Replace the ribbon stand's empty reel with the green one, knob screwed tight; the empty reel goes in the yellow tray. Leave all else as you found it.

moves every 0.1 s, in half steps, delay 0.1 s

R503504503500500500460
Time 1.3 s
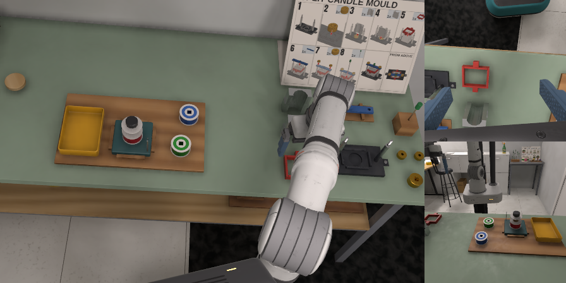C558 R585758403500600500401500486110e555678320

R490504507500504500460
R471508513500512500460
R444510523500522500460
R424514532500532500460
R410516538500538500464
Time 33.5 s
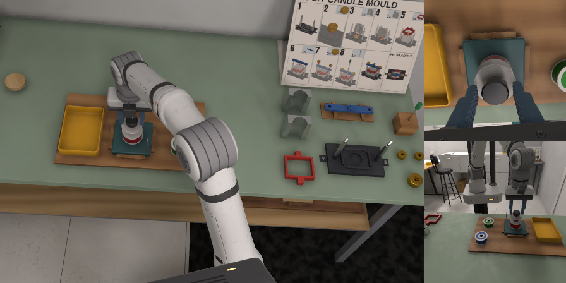C558 R478794441500600500600500492043e523698368

R501504502499608503500
R503504501500608500500
R503504501500606500500
R501504502500606500500
R503504501498608501500
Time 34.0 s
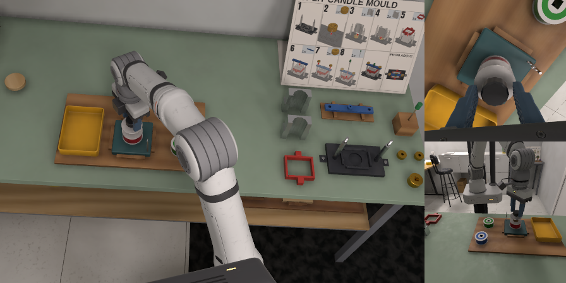C558 R478795441500600500543500410043e523698368

R501504502498608501500
R503504503500606500500
R502502504500606500500
R501502502501608502500
R501504502501608502500
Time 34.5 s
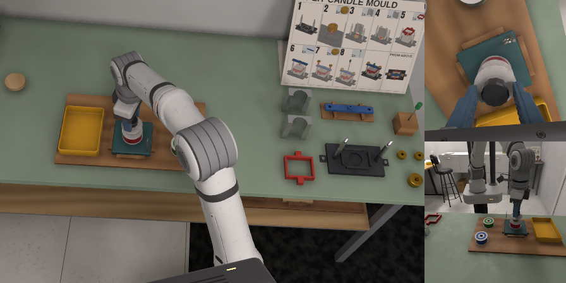C558 R478795441500600500459500409043e523698368

R503504501498606501500
R503504501498606501500
R503504503498608501500
R503502501500608500500
R501502502500608500500
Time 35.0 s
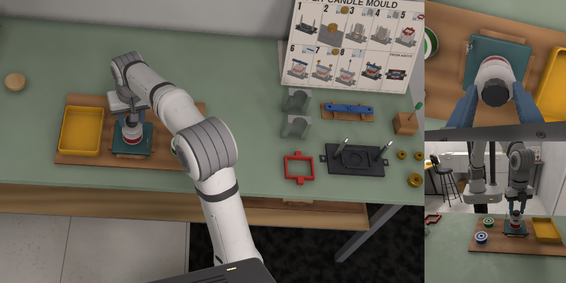C558 R478795441500600500402500481043e523698368

R501502502501606502500
R502504504501606502500
R503504503501600502500
R503504501498564501500
R503502501498526501500
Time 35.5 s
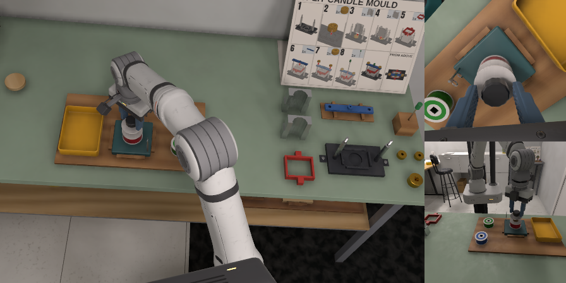C558 R478795441500600500427500568043e523698368

hold
hold
R501504502500498500460
R501504502500500500460
R501504502500500500460
R503502501500500500465
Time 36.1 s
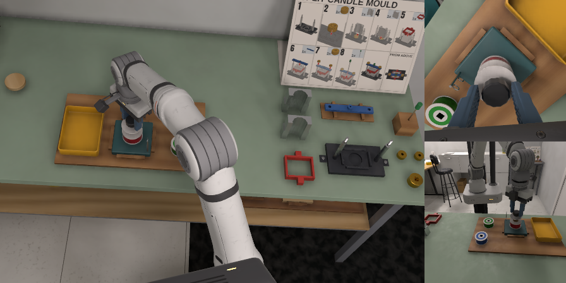C558 R478795441500600500428500570035e523698368

R503502501
hold
R503502501500492500500
R503502501500458500500
R503502501500420500500
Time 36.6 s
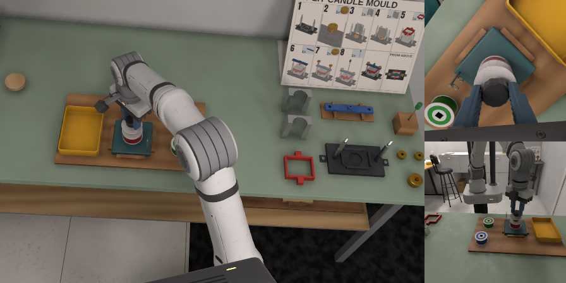C558 R478795441500600500425500566033e523698368

R503502501500398500500
R503502501500394500500
R503502501500392500500
R503502501500392500500
R503502501502394499500
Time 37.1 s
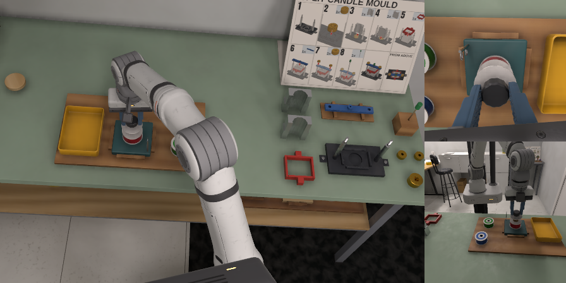C558 R478795441500600500404499472033e523698368

R503502501502394499500
R503502501502392499500
R503502501501392497500
R503500501501394497500
R503500501501394497500
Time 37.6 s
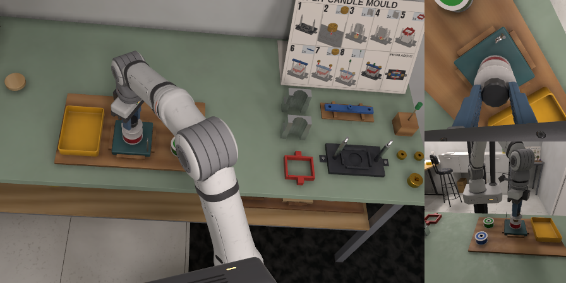C558 R478795441499600500458499409033e523698368

R503500501502392499500
R503498501502392499500
R501498502502394499500
R501500502499400498500
R502502504500436500500
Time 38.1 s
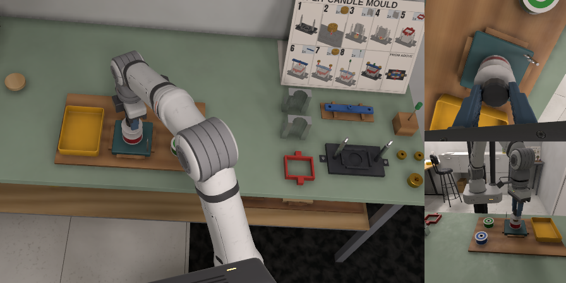C558 R478794441500600500549500413033e523698368

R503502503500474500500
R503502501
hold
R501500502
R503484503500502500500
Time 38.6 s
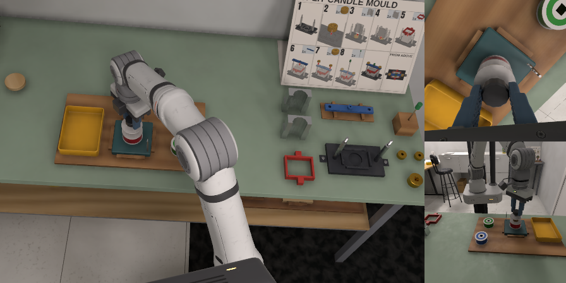C558 R478794441500600500566500425033e523698368

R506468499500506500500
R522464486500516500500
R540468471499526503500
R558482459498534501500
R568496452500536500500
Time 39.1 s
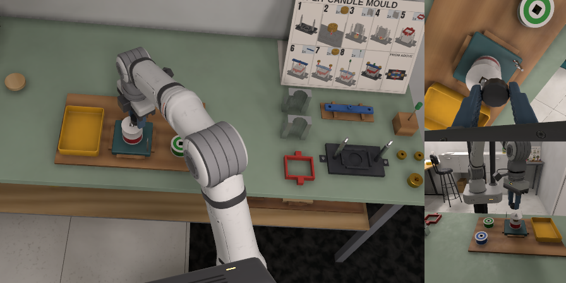C558 R483786437499600500555500416034e527694363

R569516449499538498500
R564530452498538501500
R550556464498538501500
R534576478500538500500
R519590489499540498500
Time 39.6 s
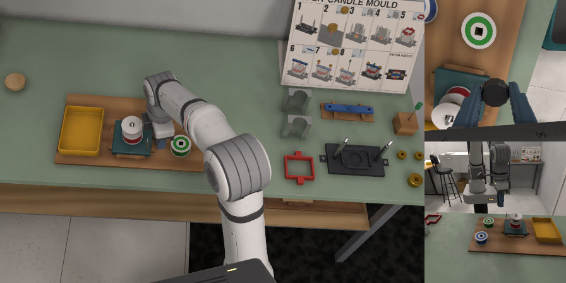C558 R498796425500600500520500402033e535688355

R511590495500538500500
R506584499500528500500
R503570501500518500500
R503552501
R503534501
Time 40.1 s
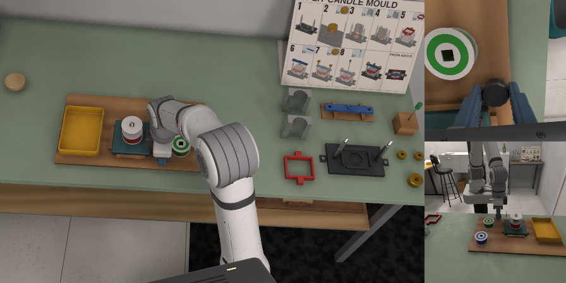C558 R500815424500600500498500400033e531693363

R503518501
R501508502
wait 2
R501506502500500500540
R501506502500500500540
R501506502498500501540
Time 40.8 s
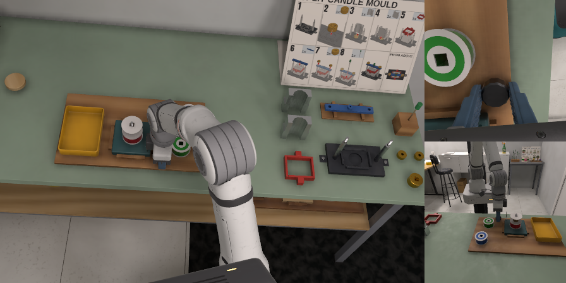C558 R500817423500600500498500400035e531693364

R501504502498500501540
hold
hold
hold
hold
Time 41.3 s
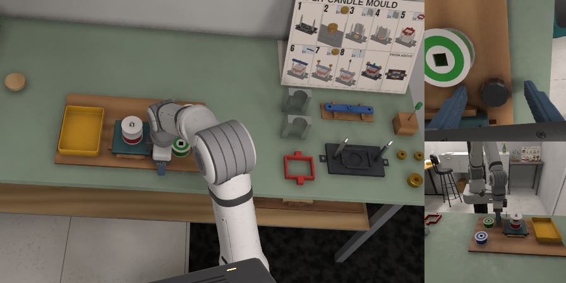C558 R500817423500600500498500400075e531693364

R501492502
R501474502
R502448504
R500422504
R490410513
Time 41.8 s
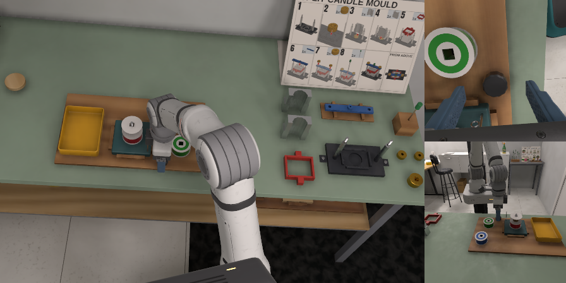C558 R500809424500600500498500400075e532691361

R477412521500500500500
R457436537
R440466551
R429496561
R423512563
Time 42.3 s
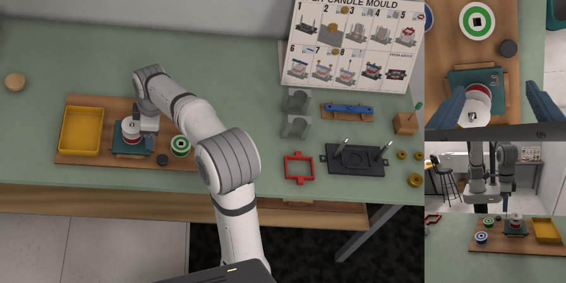C558 R489792432500600500498500400075e531690358

R437526550
R462544532
R485552515
R496546506
R500532504
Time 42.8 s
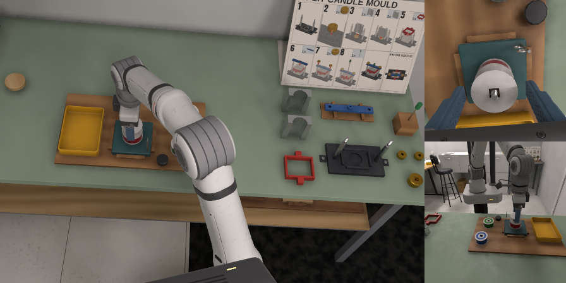C558 R478800441500600500498500400075e522700369

hold
hold
R503502501
hold
R503504501500500500479
hold
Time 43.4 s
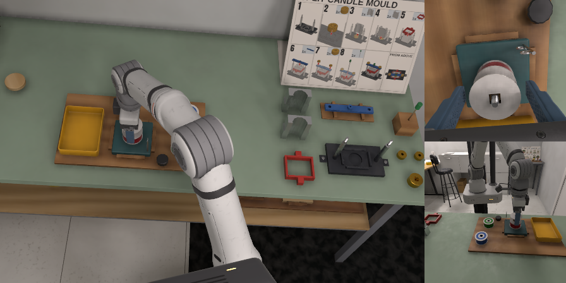C558 R478803441500600500498500400075e521701371

hold
hold
hold
hold
R501494502
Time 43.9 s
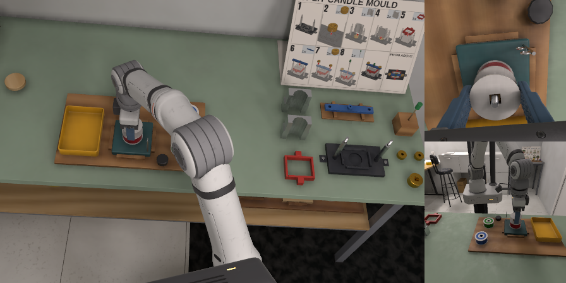C558 R478803441500600500498500400056e521701371

R501476502
R501454502
R503440501
R496436502
R485442505
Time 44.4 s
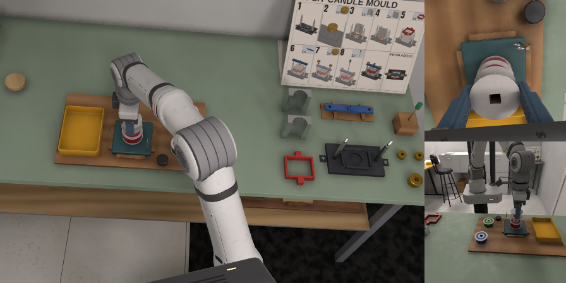C558 R477795441500600500498500400056e523698368

R459458507
R430478510
R406494511
R398504513
R400520512
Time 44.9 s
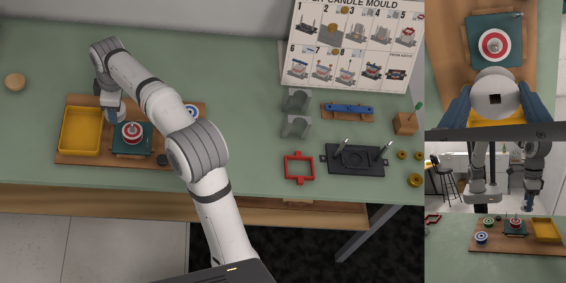C558 R461784442501600500498500400056e514704370

R408540510
R425562509
R450578507501498502500
R473576503
R490560502
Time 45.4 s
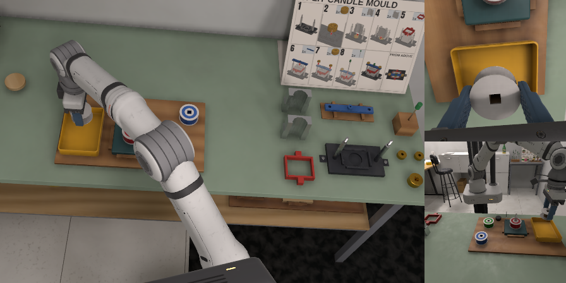C558 R442798444501600500499500400056e502717376

R499538503
R503518501
hold
hold
hold
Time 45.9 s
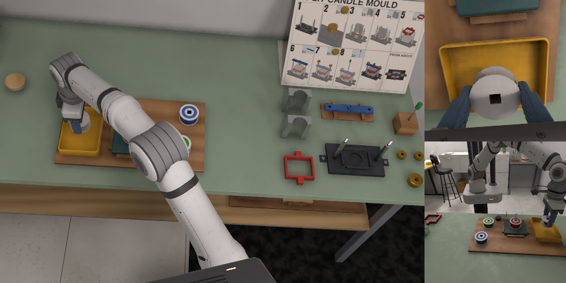C558 R441804444500600500499500400056e501718377

R501518502
R501534502
R503546501
R503546503
R503540501
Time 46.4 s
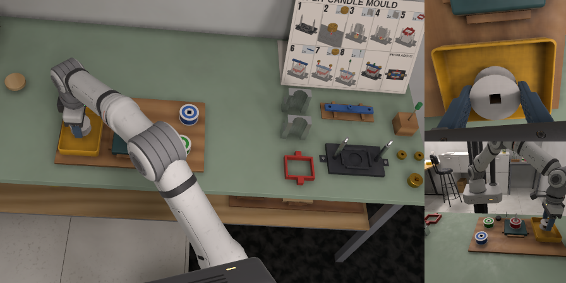C558 R441810444500600500499500400056e500720378

R501530502
R503516501
R503506501
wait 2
R501504502500500500513
hold
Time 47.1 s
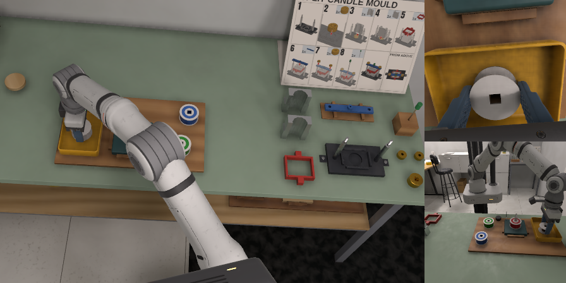C558 R441815444500600500499500400056e500722379

hold
R503502501
R503492501
R503474501
R505446502
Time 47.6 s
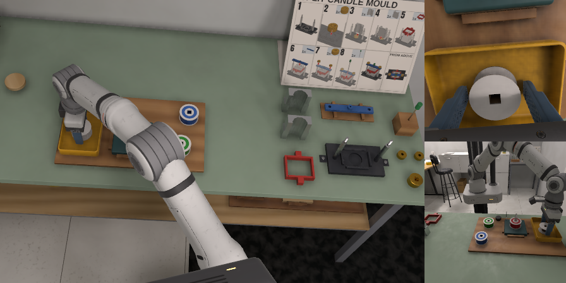C558 R441815444500600500499500400069e500722379

R511422500
R528412498
R553416496
R580438493
R599468491
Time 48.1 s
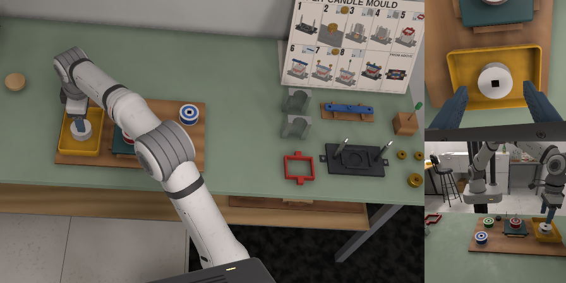C558 R448794443500600501499501400069e509709373

R609490488
R611500489
R612502487
R612504487
R613502489
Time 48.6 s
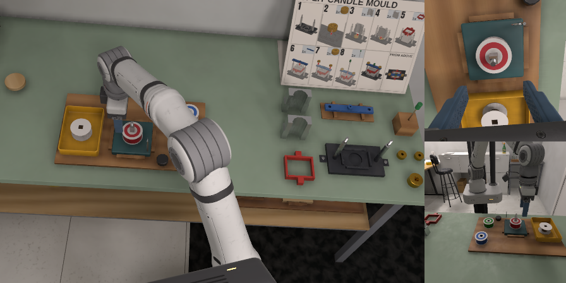C558 R476791440500600501499501400069e524696366

R611502489
R611506489
R611514488499498498500
R598532489
R576558492
